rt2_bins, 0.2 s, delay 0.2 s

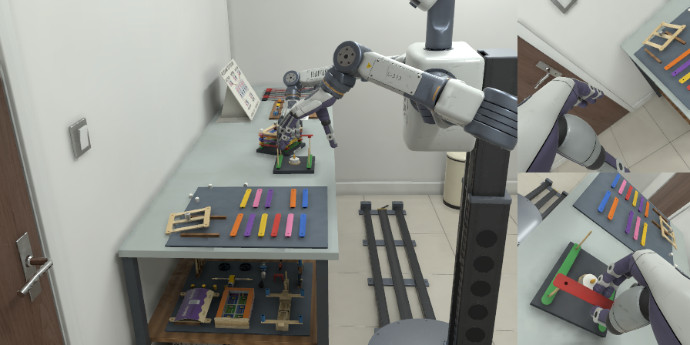R 522 -455 118, -1 -1 -100, -3 100 -1, 15, tips 14 31 124, 24 61 126, 7 62 125, -9 41 63, -21 39 57. L 374 388 368, 0 0 -100, -100 0 0, 96, tips 15 12 123, 21 -106 124, 4 -106 125, -13 -107 122, -28 -104 102. Base. Camera 236 1556 761, 20 -91 -37, -98 -20 -6

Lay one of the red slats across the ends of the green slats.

0 128 127 127 128 128 125 253 128 128 128 128 128 128 128 128 128 128 128 128 128 128 128 128 128 128 128 128 128 0 128 128 128 128 128 128 128 128 128 128 128 128 128 128 128 128 128 128
